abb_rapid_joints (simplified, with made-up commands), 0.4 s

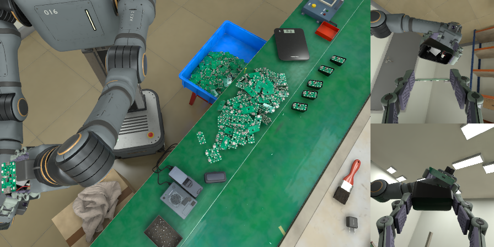R joints 55 5 33 141 -105 -105, 614 -119 549, -18 65 74, 95 -9 31, 66. L joints 91 -10 33 58 -110 -46, 615 -68 625, -14 -78 -61, 98 -1 -21, 59. Torso joints 809. Camera 763 239 1135, -37 7 -93, 17 99 1
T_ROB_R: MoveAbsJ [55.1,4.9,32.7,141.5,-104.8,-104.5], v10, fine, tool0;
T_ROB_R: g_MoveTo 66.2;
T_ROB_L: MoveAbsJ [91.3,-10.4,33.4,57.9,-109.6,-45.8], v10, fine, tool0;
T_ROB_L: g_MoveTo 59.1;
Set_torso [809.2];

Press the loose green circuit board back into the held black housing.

T_ROB_R: MoveAbsJ [57.6,3.8,28.8,142.1,-105.2,-104.8], v40, fine, tool0;
T_ROB_R: g_MoveTo 56.0;
T_ROB_L: MoveAbsJ [94.4,-11.9,29.0,50.6,-109.8,-65.8], v80, fine, tool0;
T_ROB_L: g_MoveTo 54.9;
